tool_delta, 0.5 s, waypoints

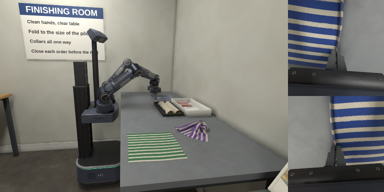R 126 388 1557, 6 100 1, 99 -6 15, 3. L 107 388 1691, 5 100 1, -99 6 -15, 2. Base. Camera 401, 0 22 97, 100 -1 0

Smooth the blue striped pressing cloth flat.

R500502501500500500505 L500498501501500500505 B500500500
